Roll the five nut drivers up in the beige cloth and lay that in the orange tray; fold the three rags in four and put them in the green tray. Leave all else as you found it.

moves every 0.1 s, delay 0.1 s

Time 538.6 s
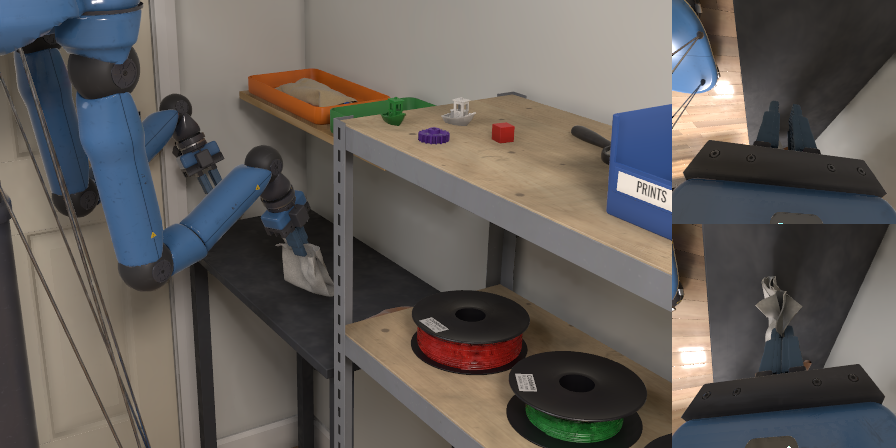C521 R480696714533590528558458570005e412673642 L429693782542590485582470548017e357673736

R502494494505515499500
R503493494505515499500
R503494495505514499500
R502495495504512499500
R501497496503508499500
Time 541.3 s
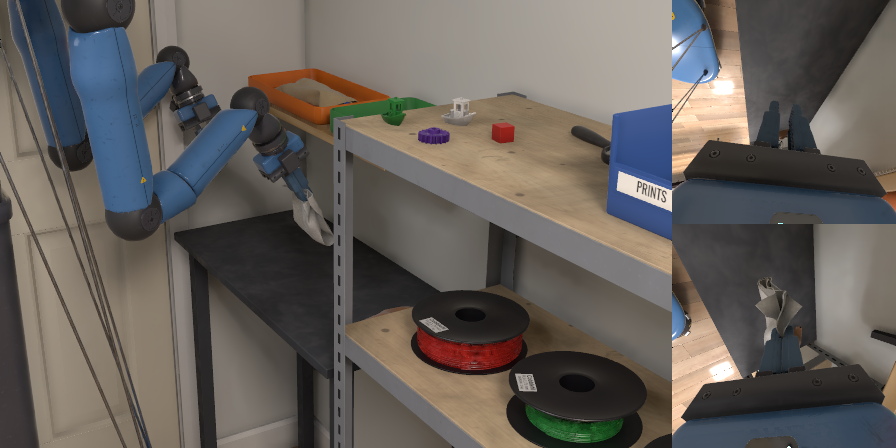C521 R482663710543587525575450544005e409644640 L430663782542590485582470548017e358643736

R500480500e500480500 L500480500e499480499
R500479500e501480501 L499480499e500480500
R500480500e501480501 L500481500e500481500
R500484500e499481499 L500484500e499481499
R500490500e498483498 L500490500e498484498
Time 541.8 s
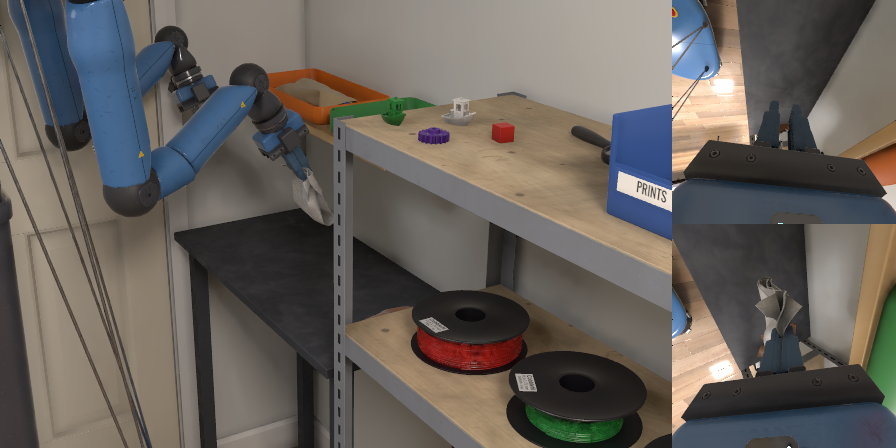C521 R482652710543587525575450544005e409633640 L430652782542590485582470548017e358632736

hold
hold
L500499500
L500498500
hold
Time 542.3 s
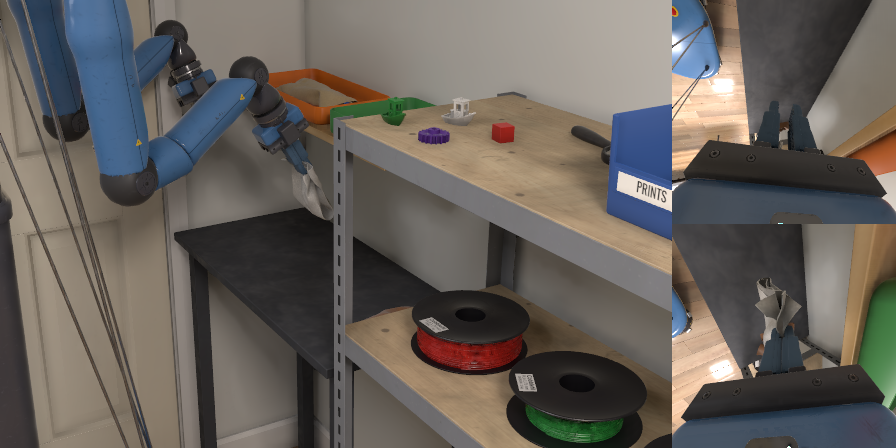C521 R482650710543587525575450544005e409631639 L430650782542590485582470548017e358630736

hold
R500498500
R500495499
R500492498501501499500
R500486497502501498500
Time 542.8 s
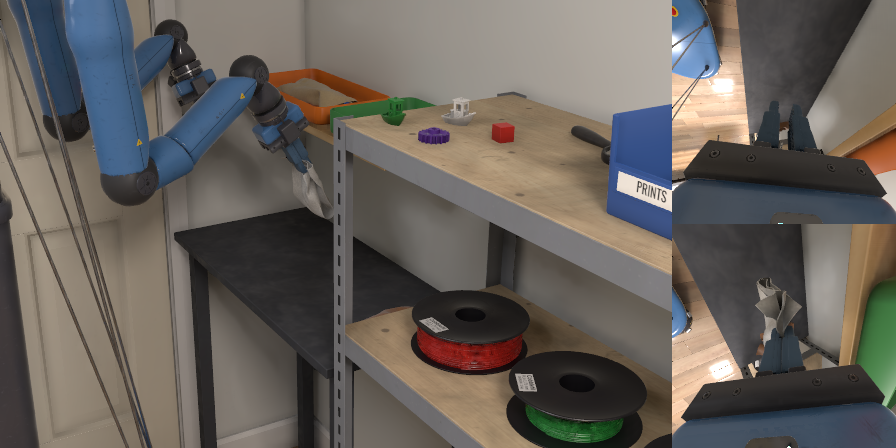C521 R482649710544586525574450544005e409631639 L429650782542590485582470548017e357630736

R501480495502500497500
R501473493502500496500
R501468492503500495500
R502464492503500495500
R503463492503500495500
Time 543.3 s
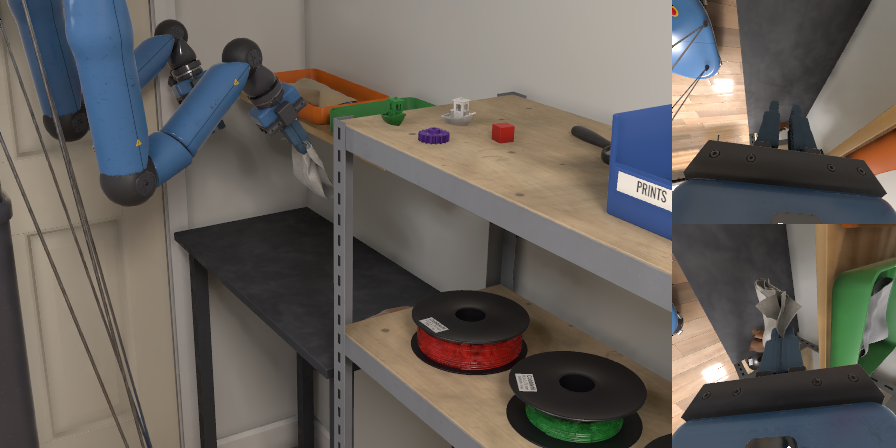C521 R482635706550582529571442541005e409631639 L429650782542590485582470548017e358630736

R504463492503500495500
R505463493503500495500
R507464494503501495500
R510464495502501496500
R514465496502500497500
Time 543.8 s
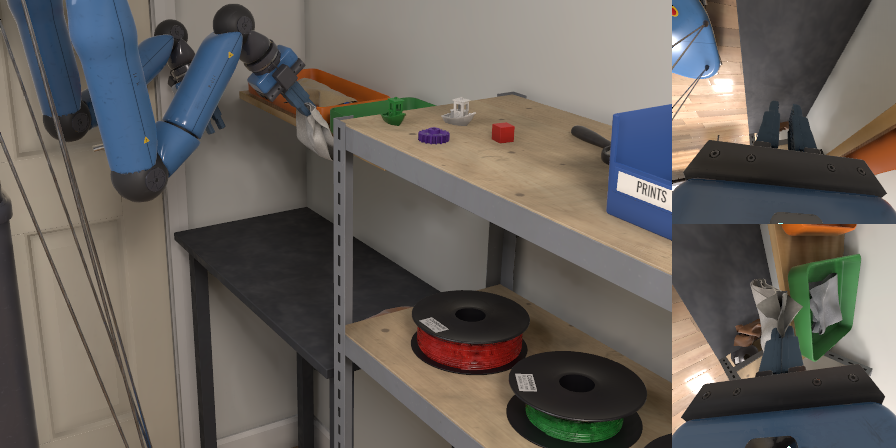C521 R485614702557575534565434537005e416629645 L429650782542590485582470548017e358630736

R516466498501500498500
R519469500501500498500
R521472502
R523478505500500500500
R525483508499500501500
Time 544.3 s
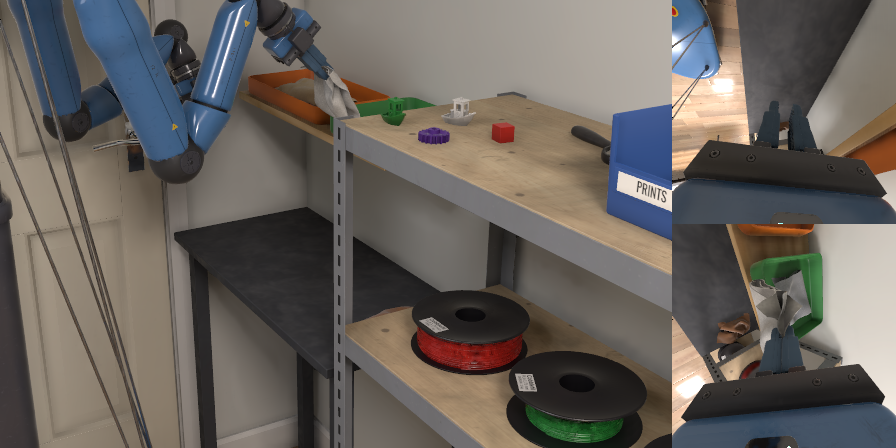C521 R496597702559572535563431536005e432623657 L429650782542590485582470548017e358630736

R527489512499500502500
R529495515498500503500
R530499517498500503500
R529502517498500503500
R527505516498500504500
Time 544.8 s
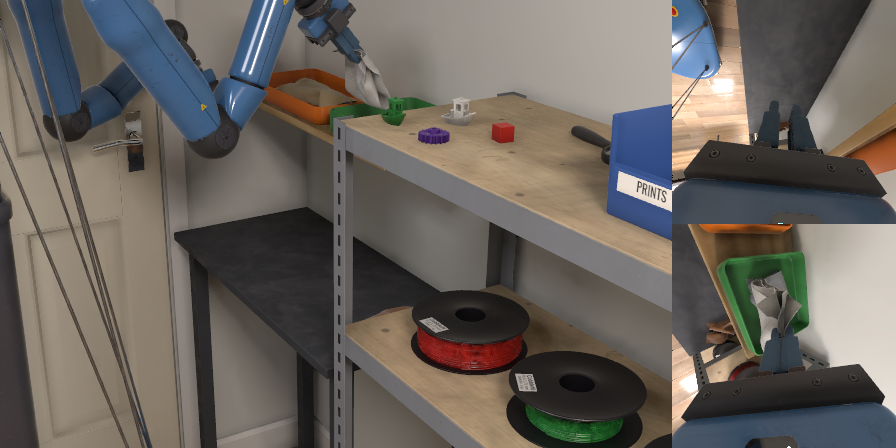C521 R512594710555577532566436539005e445615665 L429650782542590485582470548017e357630736

R525507515498500504500
R522510513498500503500
R520512512499500502500
R518513511499500502500
R516514510499500503500
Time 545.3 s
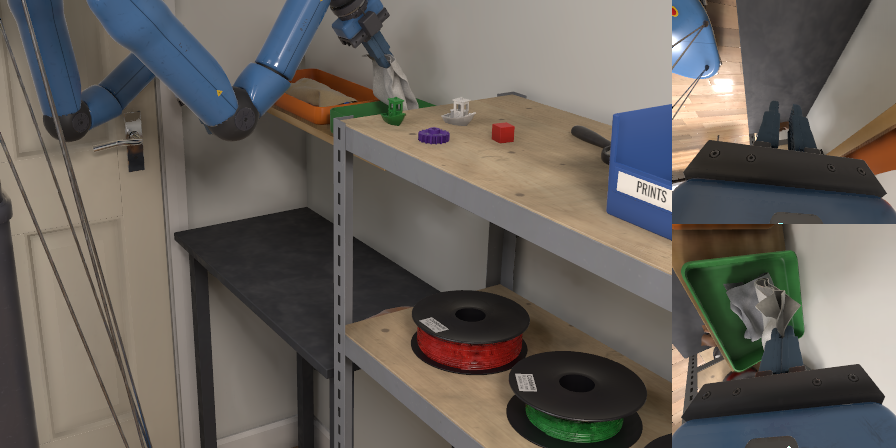C521 R525599718550582529571442541005e452609668 L429650782542590485582470548017e357630736

R513512508499500502500
R510509506499500501500
R506507504499500501500
R504504502
hold
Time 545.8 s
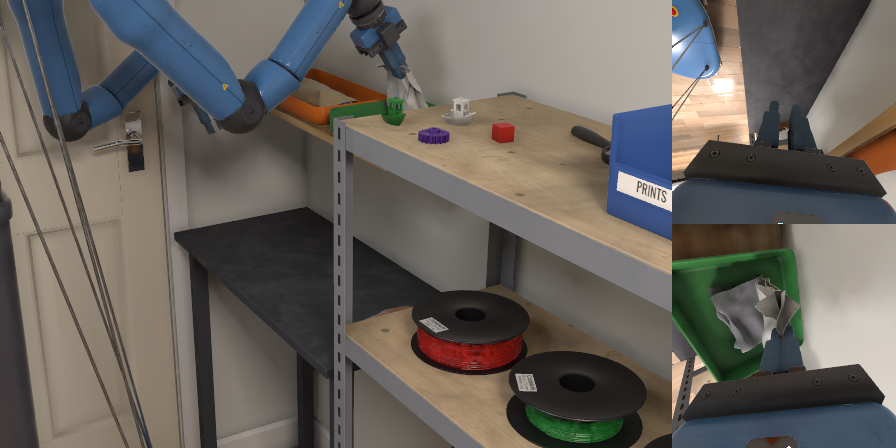C521 R531605721547584528573446542005e454607669 L430650782542590485582470548017e358630736

hold
hold
hold
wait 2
R505500503
R510502506
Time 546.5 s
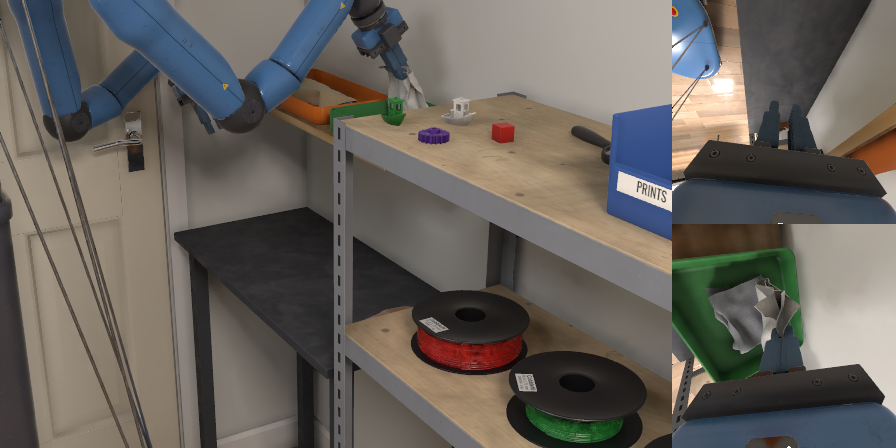C521 R532605722547584528572446542005e454607670 L429650782542590485582470548017e358630736

R512503507
R511505506
R508507504
R504509502500500501500
R499511500
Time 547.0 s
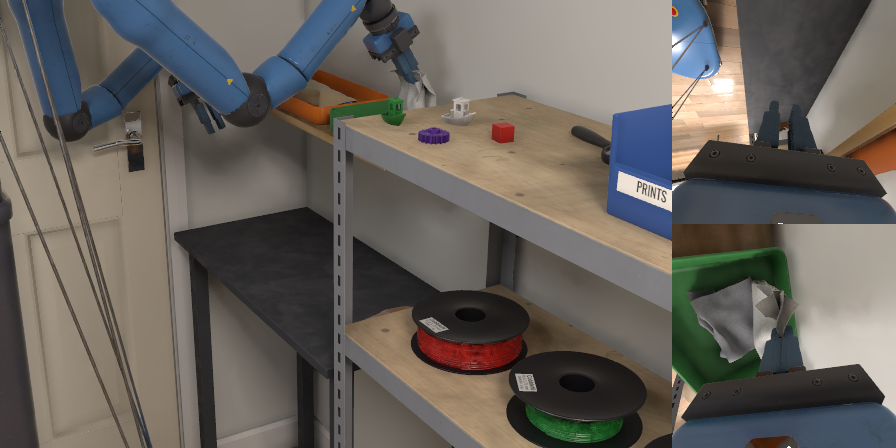C521 R537609725546584527573446542005e456605670 L430650782542590485582470548017e358630736

R494512497499500501500
R490515495499500502500
R488518493499500502500
R486518492499500502500
R486517492499500502500
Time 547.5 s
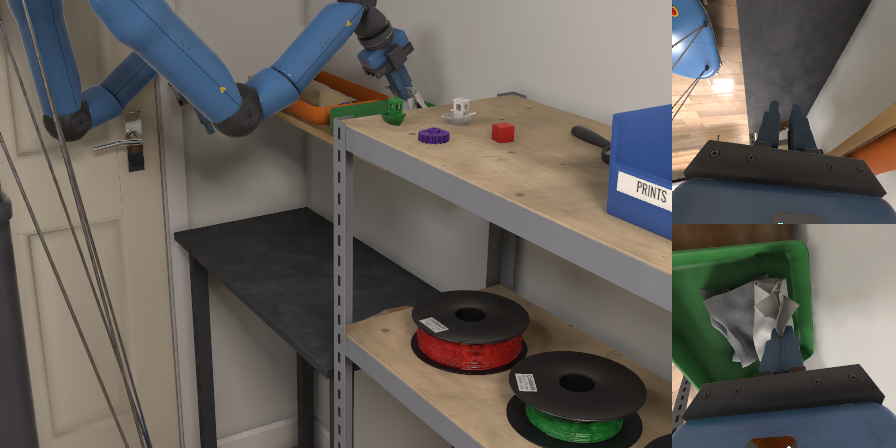C521 R532618722544586526574449543005e451610667 L429650782542590485582470548017e358630736

R491511494
R497503498499500501500
hold
hold
hold
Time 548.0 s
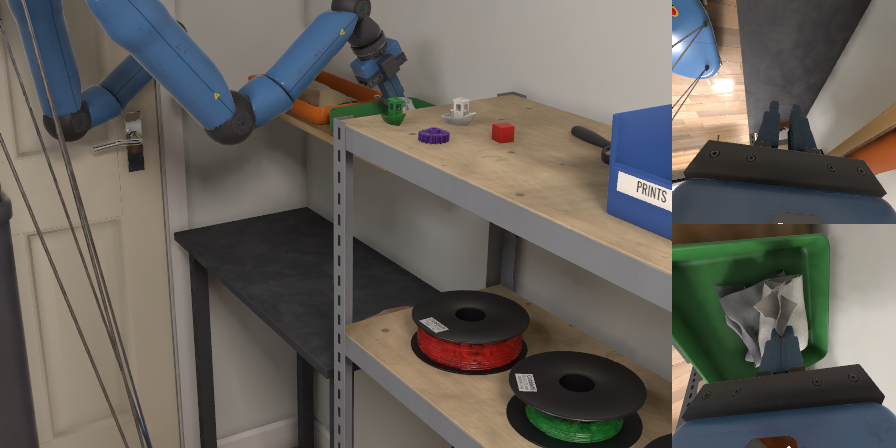C521 R529621721542587525575451544005e450612666 L429650782542590485582470548017e358630736

hold
R499500499
R498502498
R497504498
R496504498
R496503498
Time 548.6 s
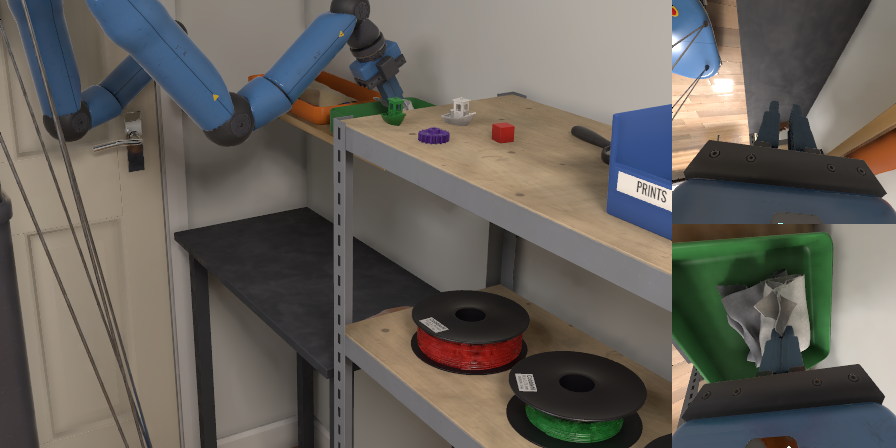C521 R529622720542587525575451544005e448613665 L429650782542590485582470548017e358630736

R496503498500500501500
R496504498
R497504498499500501500
R497504498
R496504498499500501500
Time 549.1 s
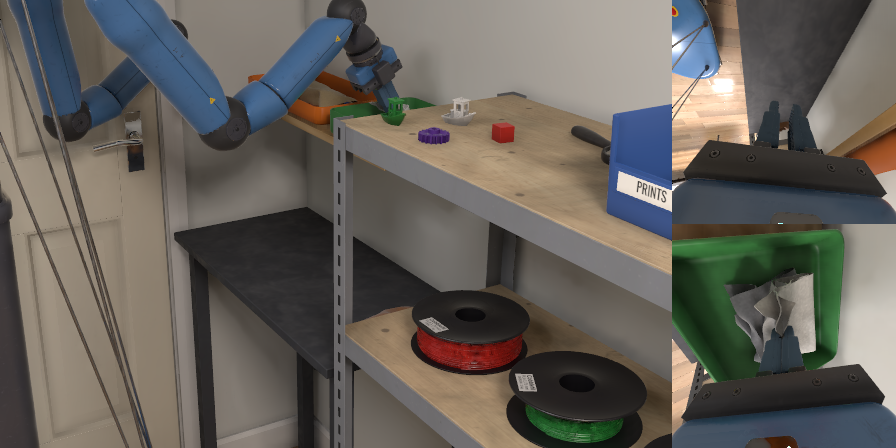C521 R527624719541588524576452544005e447614664 L429650782542590485582470548017e358630736

R496504498
R497504498499501502500
R497504497
R496504497499500502500
R496505498
